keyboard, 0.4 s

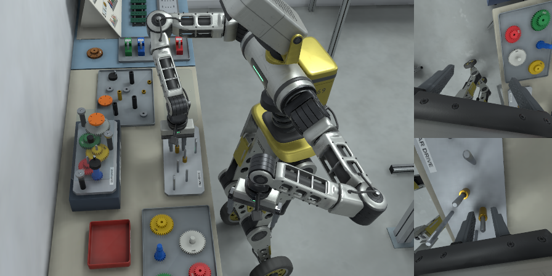R -38 1371 1134, 0 100 0, -99 0 -13, 32. L 179 1169 734, 0 100 0, -95 0 33, 110. Base. Camera 2261, 4 76 65, 100 -5 0

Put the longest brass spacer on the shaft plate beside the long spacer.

R> a4 r43 w5
